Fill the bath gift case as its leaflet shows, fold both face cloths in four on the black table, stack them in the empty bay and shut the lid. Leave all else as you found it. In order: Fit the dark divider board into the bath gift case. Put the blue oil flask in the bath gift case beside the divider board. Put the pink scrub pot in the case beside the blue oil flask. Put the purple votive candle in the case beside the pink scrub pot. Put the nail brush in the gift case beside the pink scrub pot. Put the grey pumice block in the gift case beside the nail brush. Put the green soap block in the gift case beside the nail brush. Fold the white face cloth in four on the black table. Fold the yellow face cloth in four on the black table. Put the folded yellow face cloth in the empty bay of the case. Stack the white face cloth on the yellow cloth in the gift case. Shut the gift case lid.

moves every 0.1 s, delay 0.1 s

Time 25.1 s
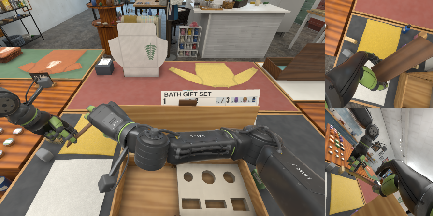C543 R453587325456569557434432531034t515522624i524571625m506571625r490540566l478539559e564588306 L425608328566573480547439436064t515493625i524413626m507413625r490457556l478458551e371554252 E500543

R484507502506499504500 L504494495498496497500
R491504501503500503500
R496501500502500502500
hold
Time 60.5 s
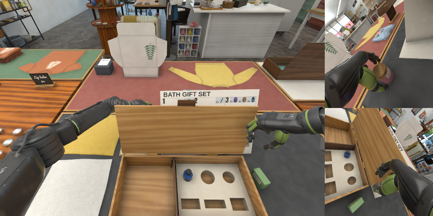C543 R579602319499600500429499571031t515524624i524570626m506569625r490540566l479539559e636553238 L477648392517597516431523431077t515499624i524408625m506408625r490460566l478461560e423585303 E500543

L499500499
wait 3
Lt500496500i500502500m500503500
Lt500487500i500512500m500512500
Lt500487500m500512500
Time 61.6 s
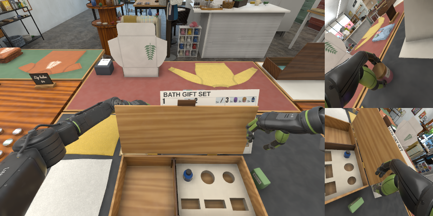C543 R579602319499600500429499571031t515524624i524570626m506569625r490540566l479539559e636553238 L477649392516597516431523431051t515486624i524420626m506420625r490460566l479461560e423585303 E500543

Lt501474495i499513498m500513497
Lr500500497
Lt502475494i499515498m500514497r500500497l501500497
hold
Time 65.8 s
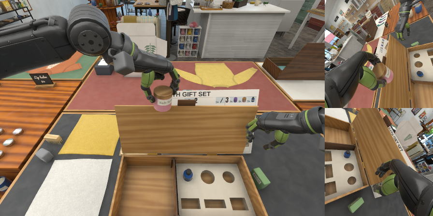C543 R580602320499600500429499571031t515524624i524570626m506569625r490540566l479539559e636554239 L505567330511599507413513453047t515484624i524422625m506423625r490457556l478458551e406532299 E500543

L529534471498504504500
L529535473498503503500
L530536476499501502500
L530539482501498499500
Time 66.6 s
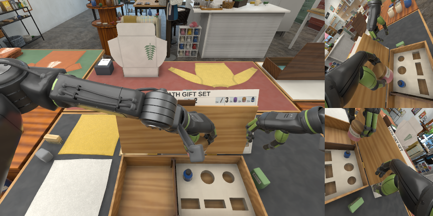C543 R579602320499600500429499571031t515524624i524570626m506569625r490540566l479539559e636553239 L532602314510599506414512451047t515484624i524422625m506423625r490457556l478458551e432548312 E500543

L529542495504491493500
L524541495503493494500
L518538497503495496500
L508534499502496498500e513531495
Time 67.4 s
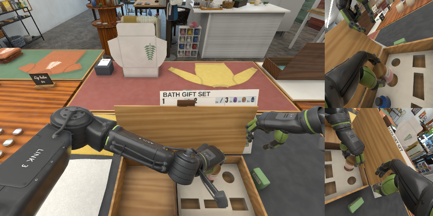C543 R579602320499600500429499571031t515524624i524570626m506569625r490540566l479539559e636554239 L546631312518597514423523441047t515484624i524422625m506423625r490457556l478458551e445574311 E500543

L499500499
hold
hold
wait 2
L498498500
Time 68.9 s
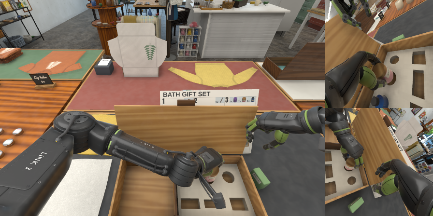C543 R579602320499600500429499571031t515524624i524570626m506569625r490540566l479539559e636554239 L546637313517598514422522441047t515484624i524422625m506423625r490457556l478458551e445578310 E500543

L499503499500500500500
hold
L499499499
hold
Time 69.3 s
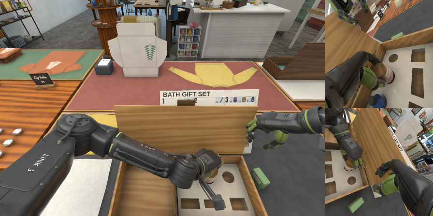C543 R579602320499600500429499571031t515524624i524570626m506569625r490540566l479539559e636554239 L546639313516598514422521441047t515484624i524422625m506423625r490457556l478458551e445578310 E500543

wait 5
L500499499
hold
L499501498
L499502499
L499504499
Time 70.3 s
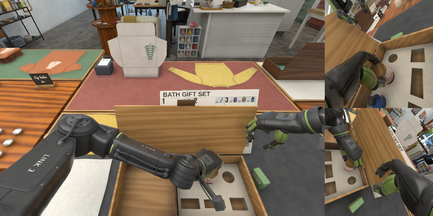C543 R579602320499600500429499571031t515524624i524570626m506569625r490540566l479539559e636554239 L546639313516598514422521441047t515484624i524422625m506423625r490457556l478458551e446579309 E500543

L499504499
L499504499
L499504499e502500500
L499504499
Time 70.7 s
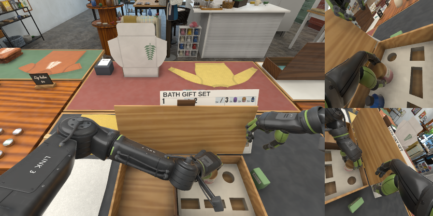C543 R579602320499600500429499571031t515524624i524570626m506569625r490540566l479539559e636554239 L546642313516598514422521441047t515484624i524422625m506423625r490457556l478458551e446581309 E500543

L499503499
L499503499
L499504499
L499504499
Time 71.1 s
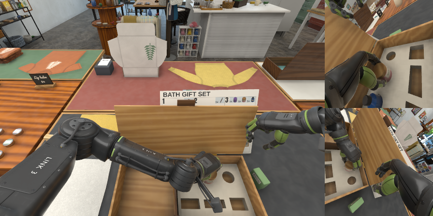C543 R579602320499600500429499571031t515524624i524570626m506569625r490540566l479539559e636554239 L546644313516598514422521441047t515484624i524422625m506423625r490457556l478458551e446582309 E500543

L499504499
L499504499
L499504499
L499503499
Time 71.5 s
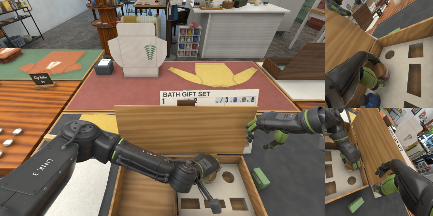C543 R579602320499600500429499571031t515524624i524570626m506569625r490540566l479539559e636554239 L546646313517598514422522441047t515484624i524422625m506423625r490457556l478458551e446583308 E500543

L499503499
L499498499t502478496m500511497
hold
hold
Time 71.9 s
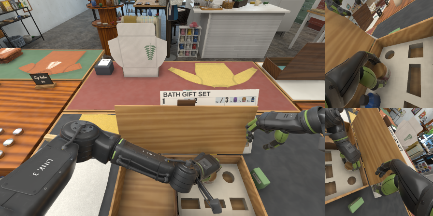C543 R579602320499600500429499571031t515524624i524570626m506569625r490540566l479539559e636554239 L546646313516598514422521441047t515484624i524422625m506423625r490457556l478458551e446583308 E500543

L499499499
hold
hold
Lt502477496e498507497
Le494519492
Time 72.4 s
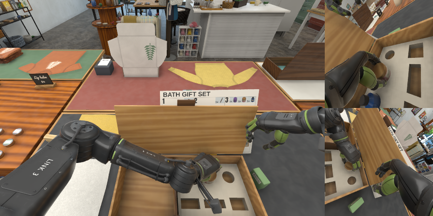C543 R579602320499600500429499571031t515524624i524570626m506569625r490540566l479539559e636554239 L546646313516598514422521441047t515484624i524422625m506423625r490457556l478458551e446584307 E500543

Le492527487
Le493530484
Le494529482
Le496528482
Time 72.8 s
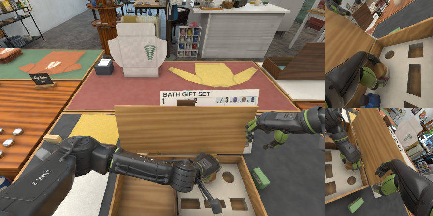C543 R579602320499600500429499571031t515524624i524570626m506569625r490540566l479539559e636554239 L546646313516598514422521441047t516484625i524422625m506423625r490457556l478458551e443597301 E500543

hold
Le500507495
hold
hold
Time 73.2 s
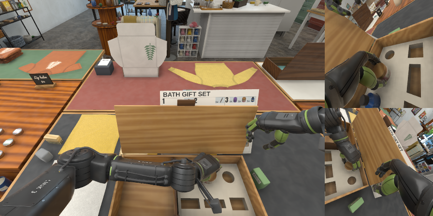C543 R579602320499600500429499571031t515524624i524570626m506569625r490540566l479539559e636554239 L546646313516598514422521441047t516484625i524422625m506423625r490457556l478458551e442601298 E500543

Lt501478496m500510497
Lt501483497i499508499m500508498
Lt500493499i500503500m500503499
Lt500501500i500499500m500499500
Lt500503500i500497500m500497500
Lt500505500i500495500m500495500
Lt500507500i500492500m500492500r500501502l500501501
Li500495500m500495500r500502506l501502505
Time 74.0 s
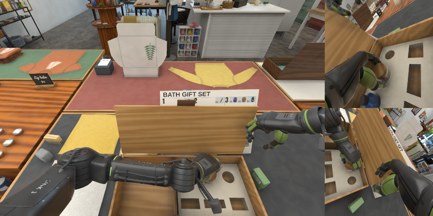C543 R579602320499600500429499571031t515524624i524570626m506569625r490540566l479539559e636554239 L546646313516598514422521441055t516488624i524418625m506419625r490457556l478458551e442601298 E500543

Lt500503500r500502504l500502504
Lt499502500r500502506l501501506
L499496499r500501505
L499491499r500501505l501501504
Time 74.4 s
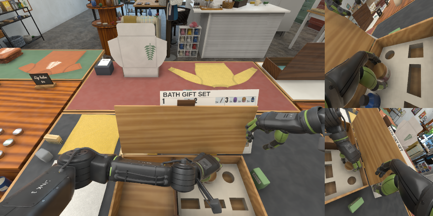C543 R579602320499600500429499571031t515524624i524570626m506569625r490540566l479539559e636554239 L546646313516598514422521441062t515492625i524414625m506415625r490459562l478460556e442601298 E500543

L499482499r500500502l500500502
L498474499t500499500r500500501
L495465499r500500501l500500501
L490459499500501500500e494478513
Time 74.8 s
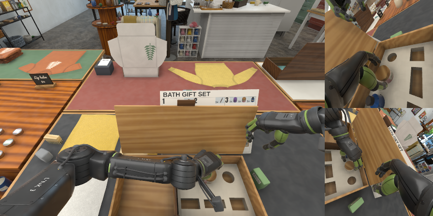C543 R579602320499600500429499571031t515524624i524570626m506569625r490540566l479539559e636554239 L546638313516598514422521441063t515492625i524414625m506415625r490460565l478461559e441597301 E500543

L474466500499502501500
L457478501499503502500
L448487501499504502500
L445490500498504502500e447480494
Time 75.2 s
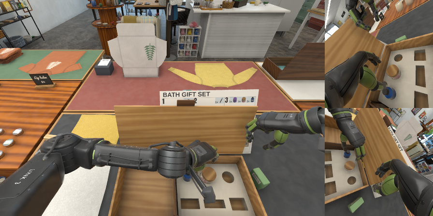C543 R579602320499600500429499571031t515524624i524570626m506569625r490540566l479539559e636554239 L529625313515598512420519444062t515492625i524414625m506415625r490460566l479461560e426589302 E500543

L445490500498504502500
L446490500498504502500
L446490500499504502500
L446490500499504503500
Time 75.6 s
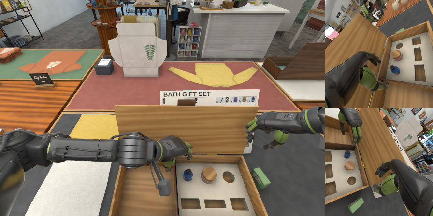C543 R579602320499600500429499571031t515524624i524570626m506569625r490540566l479539559e636554239 L509621313513599510416516448062t515492625i524414625m506415625r490460566l479461560e403579295 E500543

L446490500498504503500e452470470
L446490501498504502500e456470465
L445491502498503502500e459472460
L446491502499503502500e464476457
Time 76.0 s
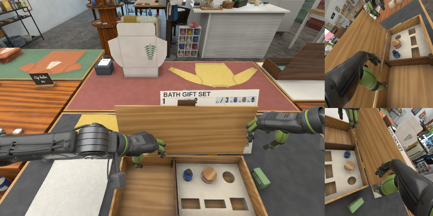C543 R580602320499600500429499571031t515524624i524570626m506569625r490540566l479539559e636554239 L486617313510599507413512452062t515492625i524414625m506415625r490460566l479461560e383567280 E500543

L446492505e469479455
L446494508500500499500
L446497513501498497500
L447499517502497496500
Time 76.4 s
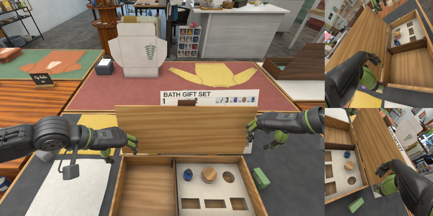C543 R580602320499600500429499571031t515524624i524570626m506569625r490540566l479539559e636554239 L463614316511599507412512454062t515492625i524414625m506415625r490460566l479461560e372560260 E500543

L448501520502496496500
L452502522502496496500
L468507532502497497500
L487514542502498497500
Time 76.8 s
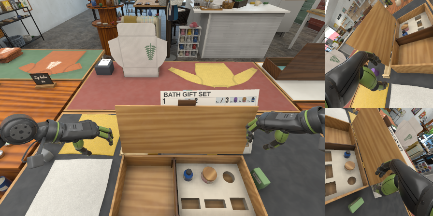C543 R580602320499600500429499571031t515524624i524570626m506569625r490540566l479539559e636554239 L442615326516598511416519449062t515492625i524414625m506415625r490460566l479461560e370559252 E500543

L507518545
L520519545500501500500e518514545
L526519544500502500500e524514549
L526518543501502500500e527515545
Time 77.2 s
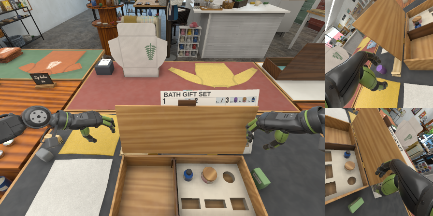C543 R580602320500600500429500571031t515524624i524570626m506569625r490540566l479539559e636554239 L445623346519598511417522449062t515492625i524414625m506415625r490460566l479461560e378565271 E500543

L526518540e530516542
L524517538501501500500e531518536
L519513529501501500500e526513527
L512508518501501500500
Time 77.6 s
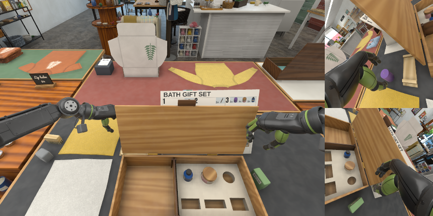C543 R580602320500600500429500571031t515524624i524570626m506569625r490540566l479539559e636553239 L455631363520597511416523451062t515492625i524414625m506415625r490460566l479461560e390572286 E500543

L506502509
hold
hold
hold
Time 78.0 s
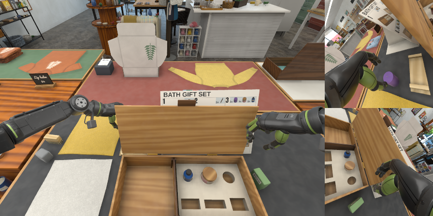C543 R580602320499600500429499571031t515524624i524570626m506569625r490540566l479539559e636554239 L457633367520597511416523452062t515492625i524414625m506415625r490460566l479461560e392573288 E500543

L500503499t500503500i500498500m500498500
L499507499
L499513499t500502500m500498500
L499517499
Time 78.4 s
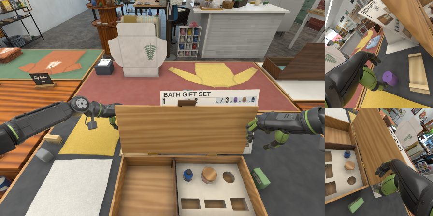C543 R580602320499600500429499571031t515524624i524570626m506569625r490540566l479539559e636554239 L457636367520597512416523452066t515494625i524412625m506413625r490460566l479461560e393575288 E500543

L499520499
L499520499
L500518499
L500515499
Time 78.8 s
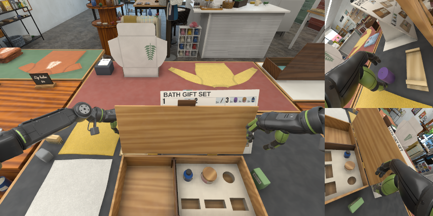C543 R580602320499600500429499571031t515524624i524570626m506569625r490540566l479539559e636554239 L457644367520597511415523452067t515494625i524412625m506413625r490460566l479461560e395581288 E500543

L499510499
L500505500
L500502499
hold
